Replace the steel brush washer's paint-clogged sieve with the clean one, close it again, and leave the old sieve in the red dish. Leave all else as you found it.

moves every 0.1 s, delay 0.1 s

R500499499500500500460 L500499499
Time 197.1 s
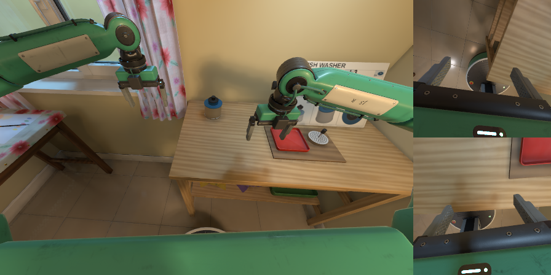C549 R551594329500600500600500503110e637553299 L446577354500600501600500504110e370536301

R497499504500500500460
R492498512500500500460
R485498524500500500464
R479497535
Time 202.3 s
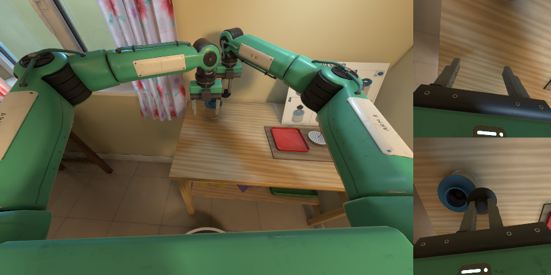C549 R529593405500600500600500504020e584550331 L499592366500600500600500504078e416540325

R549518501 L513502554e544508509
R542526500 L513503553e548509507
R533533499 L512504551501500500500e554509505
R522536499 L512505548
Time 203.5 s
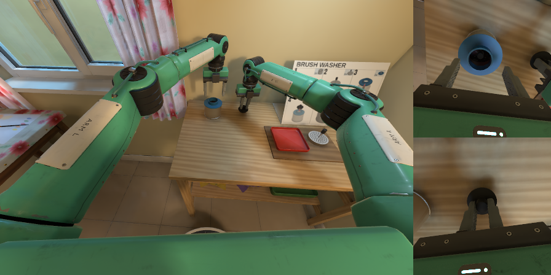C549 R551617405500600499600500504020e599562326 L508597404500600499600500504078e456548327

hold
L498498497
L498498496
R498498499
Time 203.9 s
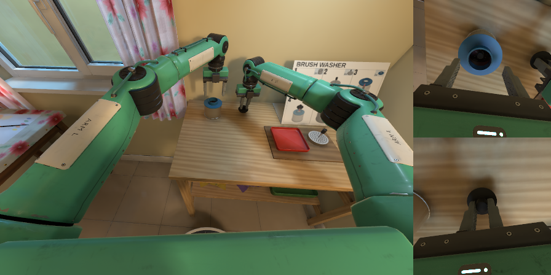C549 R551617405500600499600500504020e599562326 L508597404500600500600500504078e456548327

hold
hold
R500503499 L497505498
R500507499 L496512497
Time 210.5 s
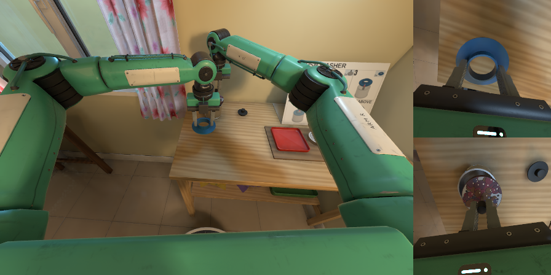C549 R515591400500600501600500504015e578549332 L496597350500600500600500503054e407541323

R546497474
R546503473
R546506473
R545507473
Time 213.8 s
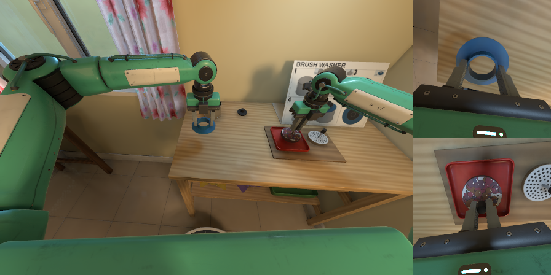C549 R596610354500600500600500504015e650560280 L496597351500600500600500503054e407541323

R499509499501501500527
hold
R499500499
R499499499
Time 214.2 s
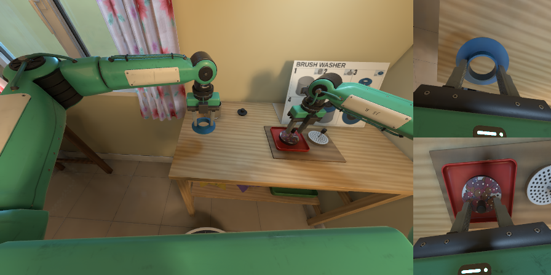C549 R596613354500600501600500503042e650561279 L496597351500600500600500503054e407541323

R499498499
R499490499
R499480499
R500470499
R504466499
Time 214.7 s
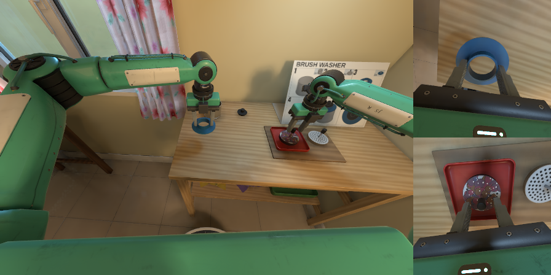C549 R596608354500600501600500503042e650559279 L496597351500600500600500503054e407541323

R520470500
R537479500e506492487 Le502501501
R547489500
R549498500500500499500
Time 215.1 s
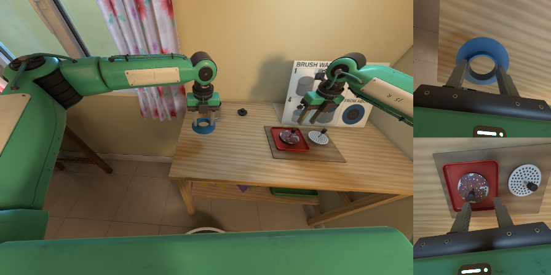C549 R604598354500600501600500503042e652557276 L496597351500600500600500503054e407541323

R548504500
R543506500
R531508500
R518508500
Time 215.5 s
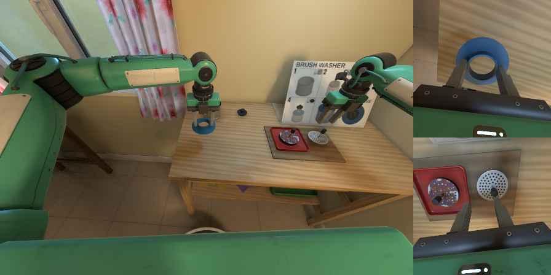C549 R624599355500600500600500504042e655558268 L495597351500600500600500503054e406541324

R507505499
R502501499
hold
hold
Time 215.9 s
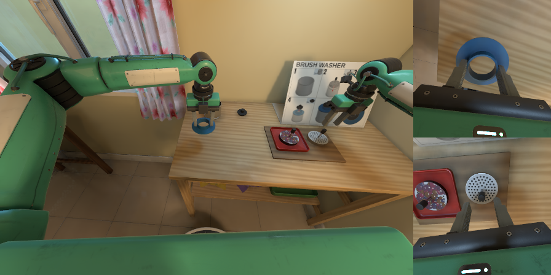C549 R630602355500600500600500503042e656558267 L495597351500600500600500503054e406541324

R498506498
R497515497
R498523497
R499525498
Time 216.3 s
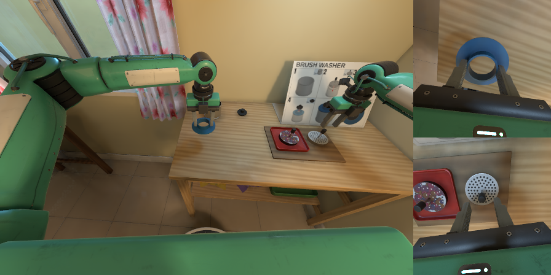C549 R629606355500600500600500503042e656560266 L495597351500600500600500503054e406541324

R499521498499499500500
R499513498
R499505499
hold
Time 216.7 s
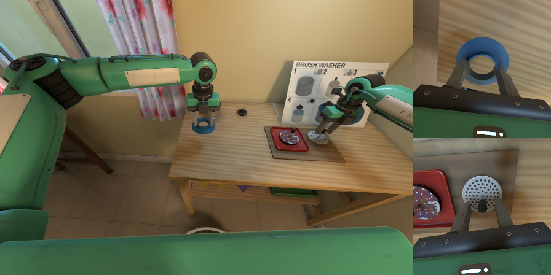C549 R629614354500600499600500504042e656561266 L495597351500600500600500503054e406541323

hold
R499499499501500500460
R499499499501500500460
R499498499500500500467
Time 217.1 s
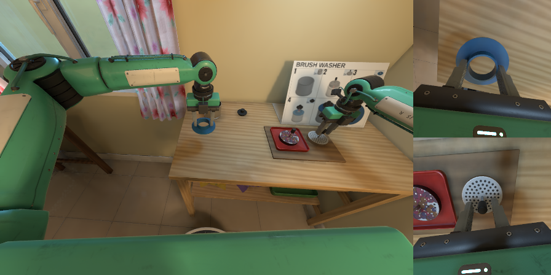C549 R629615354500600500600500504022e656561266 L495597351500600500600500503054e406541324

R499498499
R499497499
R499488499
R498477500
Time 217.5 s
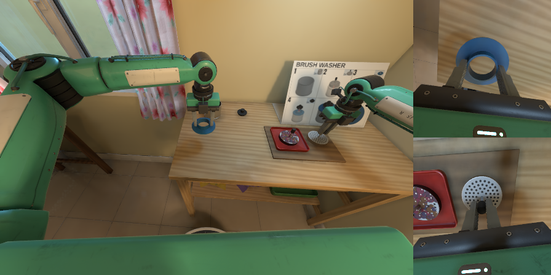C549 R629613354500600500600500504015e656561266 L495597351500600500600500503054e406541323

R493465502
R486457505e495489514 Le502501501
R474458509
R463464514
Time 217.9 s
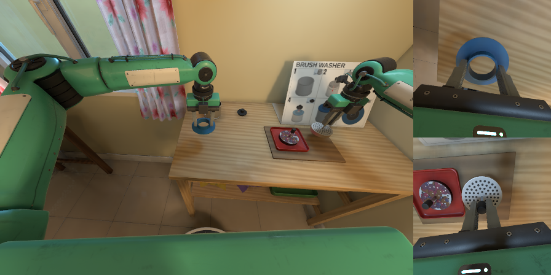C549 R625599356500600500600500504015e655558268 L495597351500600500600500503054e406541324

R456478517
R452488519
R449495519
R449498519e478497536
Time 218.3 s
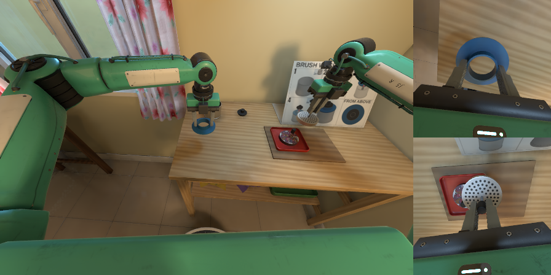C549 R606591364500600500600500504015e649556282 L495597351500600500600500503054e406541323

R448499519e475496537
R449498519e473496536
R449498519e471496535
R449499519
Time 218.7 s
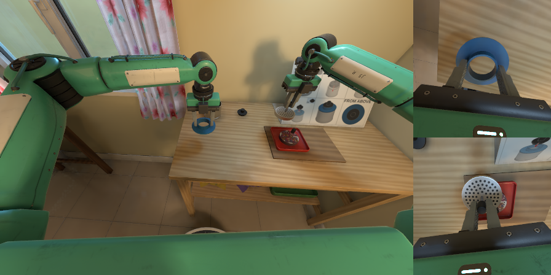C549 R585591372500600499600500504015e639553297 L496597351500600500600500503054e407541323

R448499519
R448499519
R449499519
R449499519
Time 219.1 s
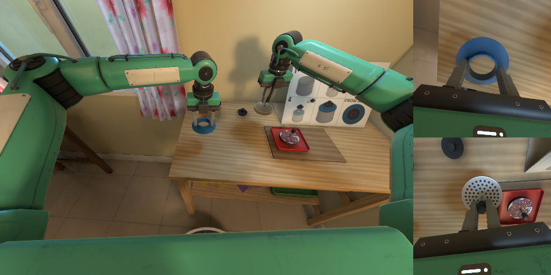C549 R563591381501600499600500504015e625552311 L496597351500600500600500503054e407541323

R449499519
R449499519
R449499519
R449499519
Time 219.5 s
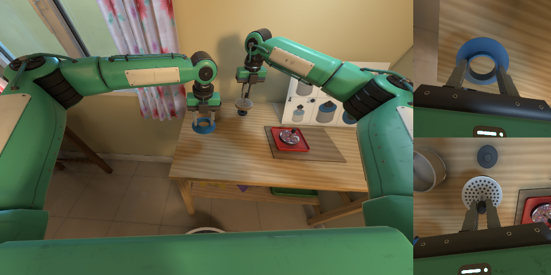C549 R539591391501600499600499504015e602551325 L496597350500600500600500503054e407541323

R449499519
R450499519
R452500518
R457502516
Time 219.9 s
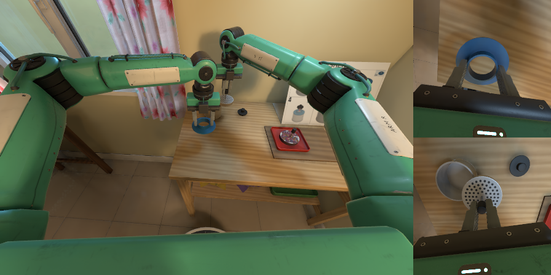C549 R518591400501600499600500504015e579550332 L496597350500600500600500503054e407541323

R468505512
R480507507
R492504503
hold
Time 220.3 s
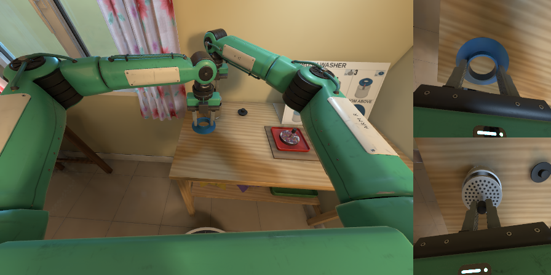C549 R508594404501600499600499504015e567551333 L496597350500600500600500503054e407541323

R501499499
hold
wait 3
R501499498
hold
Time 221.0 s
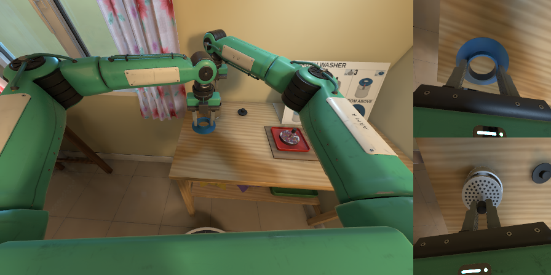C549 R508594404500600500600500504015e567551334 L496597350500600500600500503054e407541323

hold
hold
R501504499
R502509498
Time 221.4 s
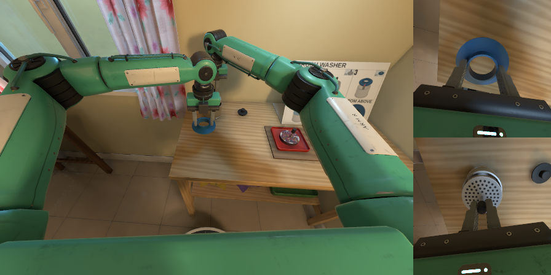C549 R508594404500600500600500504015e568551334 L496597350500600500600500503054e407541323

R502512498
R501513499
R500519499500501501500
R499525499
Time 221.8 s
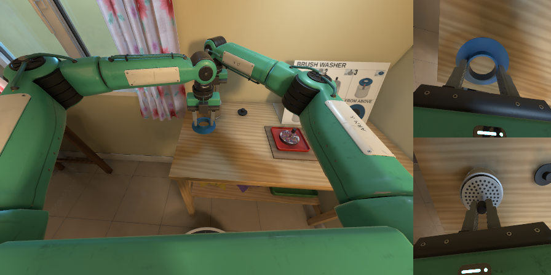C549 R509600404500600500600500504015e569553334 L496597350500600500600500503054e407541323

R500529498
R500528498501500500500
R500521498
R500513499500500500527
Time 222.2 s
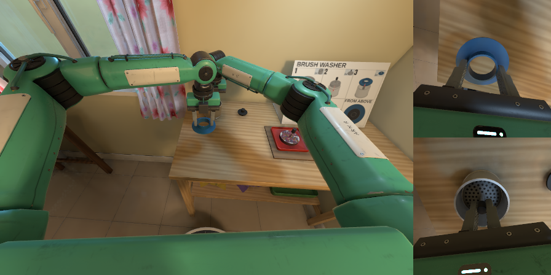C549 R508612404500600500600500504015e570560334 L496597350500600500600500503054e407541323

R501506499500500500500
hold
hold
hold
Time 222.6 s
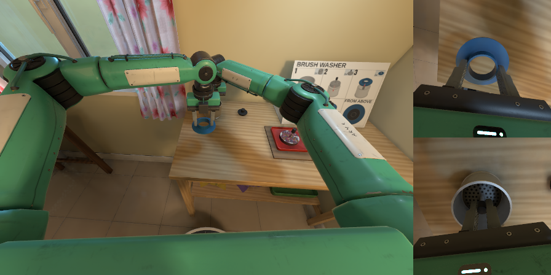C549 R509615404500600500600500504032e570562334 L496597350500600500600500503054e407541323

R500499499
R500497499
R500489499
R500480499
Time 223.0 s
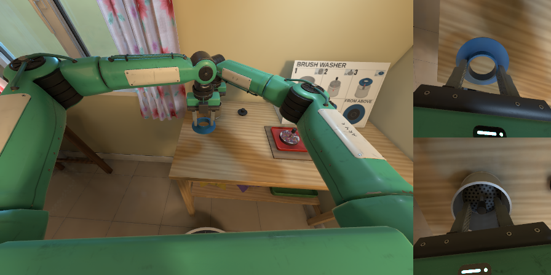C549 R509614404500600500600500504042e570561334 L496597350500600500600500503054e407541323

R501471499
R504466499
R520472499
R537482500 L501499501
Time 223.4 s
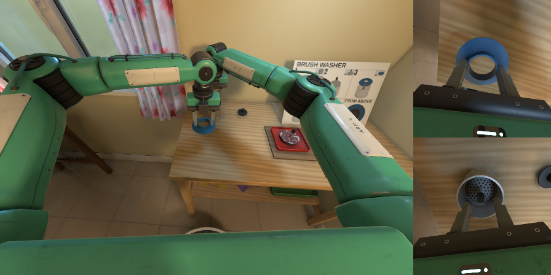C549 R512601404500600500600500504042e573555333 L496597350500600500600500503054e407541323

R549495501 L503500509
R551503501 L505500520
R551510501 L508500534e520502506
R550513501 L510499545
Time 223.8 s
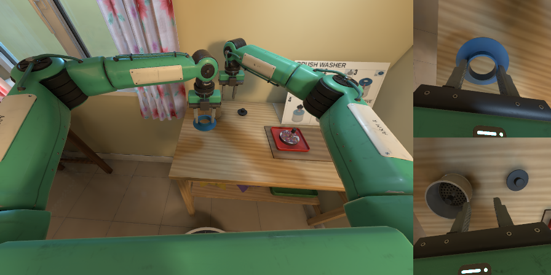C549 R533602405500600500600500504042e589556330 L498597359500600499600500503054e412542325

R547516501 L511499550
R540518500 L511499552
R526518499 L512499554
R513516499 L511500553502499500500e549505505
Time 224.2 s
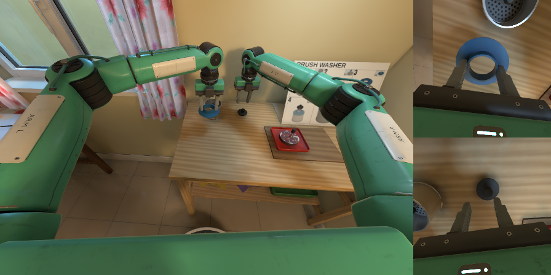C549 R549609405499600500600501503042e598559327 L502597379500600499600500503054e422544327

R504509499 L511501551
L510502546
L507505533
R499498499 L504506521
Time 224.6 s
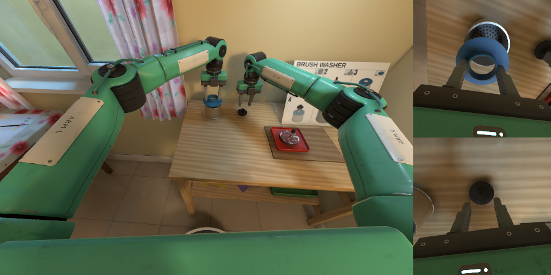C549 R551613405499600500600501504042e600561326 L507599401500600499600500504054e449548328

L501503510
L499501502
hold
hold
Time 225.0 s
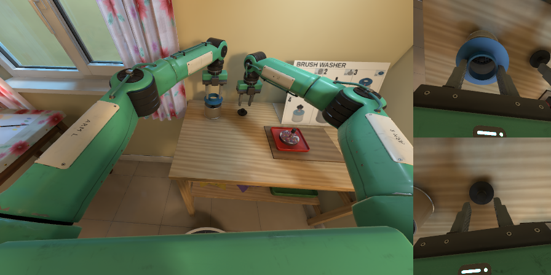C549 R551612405500600500600500504042e600561326 L507600404500600500600500504054e453549327

hold
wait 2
R498499499 L498498497
hold
hold
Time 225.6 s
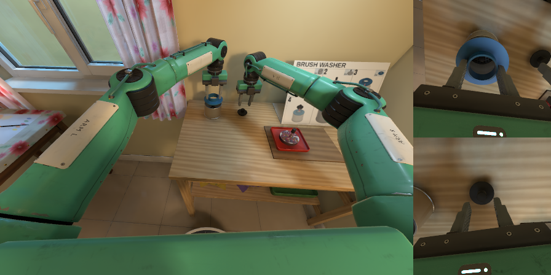C549 R550613405500600500600500504042e600561326 L507600404500600500600500504054e453549327

hold
hold
R499505498 L499503497
R499511498 L499508497
R499517499 L499510498
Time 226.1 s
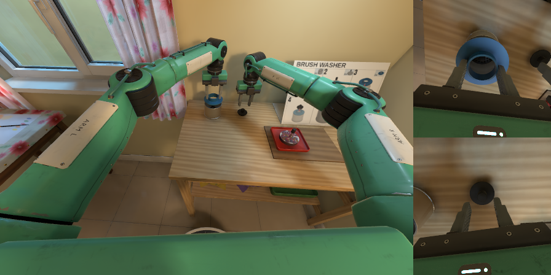C549 R550614405500600500600500504042e600562326 L507601403500600500600500504054e452550328

R500518500 L499509498
R499515499 L499508498
R499510498 L499507498
hold
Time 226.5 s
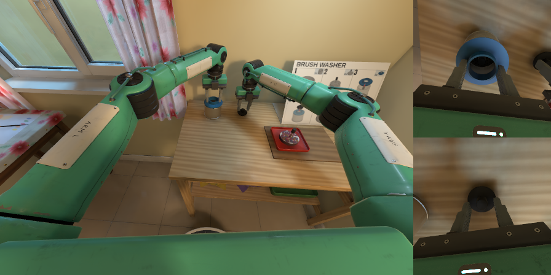C549 R550622405500600500600500503042e599565326 L508606403500600500600500504054e452552328

R499500499
hold
R499499499500500499460 L499501498500501500525
R500498499500500499460
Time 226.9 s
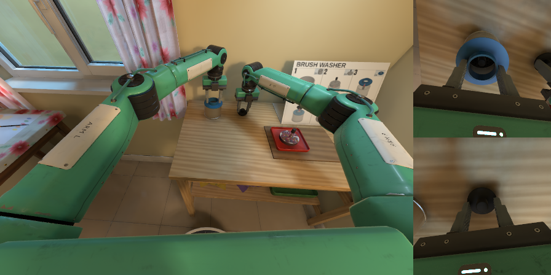C549 R550623405500600500600500503033e599565326 L508606403500600500600500504060e453553328

R499498499500500500467
hold
L499493498
L499484498
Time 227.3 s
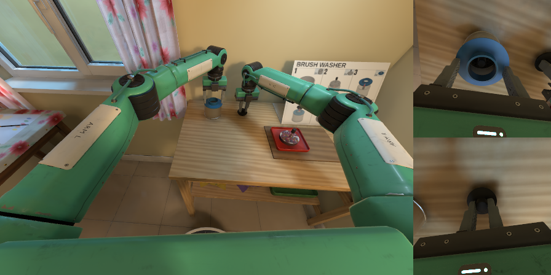C549 R550622405500600500600500503020e599565326 L508607403500600500600500503079e452553328

R499493499 L497476491
R499484499 L494471478e473481502
R497471499 L490474466e457479501
R494459498 L488481454e451483500
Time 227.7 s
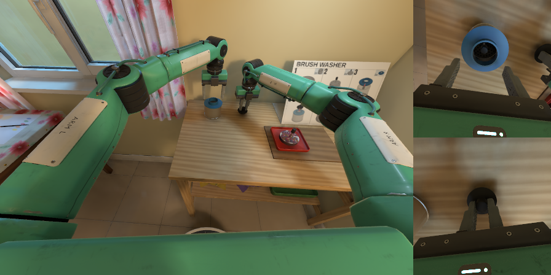C549 R550616405500600500600500503020e599562326 L506595395499600501600501503079e441544328

R488453498 L488489449
R481452498 L488492447
R470459498 L488495448499499499500
R460468498 L487495448e465496494
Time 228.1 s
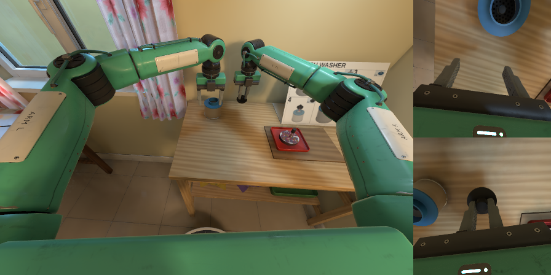C549 R542597405500600500600500504020e594553328 L501592374500600501600500504079e421541326

R453480497 L488495449e471493493
R449490496 L489496451e475494493
R448498497 L491497459e480497494
R450502497 L493497470
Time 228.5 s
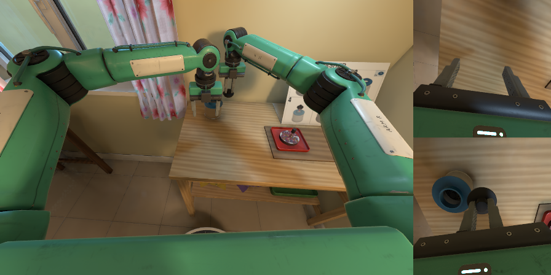C549 R524592404500600500600500504020e583550331 L497591356500600501600500504079e411538324

R459505497 L496498482
R473506498 L499499492
R486506498
R495503499
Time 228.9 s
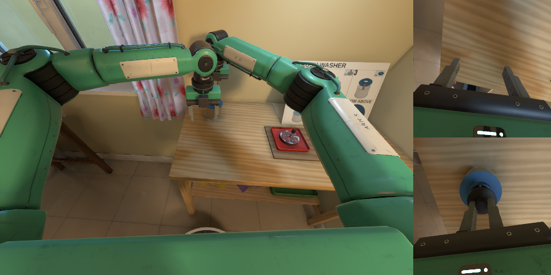C549 R509595404500600500600500503020e568551334 L496590350500600501600500504079e407537322

hold
hold
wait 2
R501499498
R502499498
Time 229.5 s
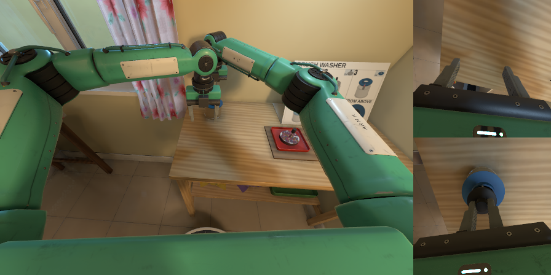C549 R508595404500600500600500504020e568551334 L496590350500600500600500504079e407537322

L501499500
hold
hold
hold
R500503498
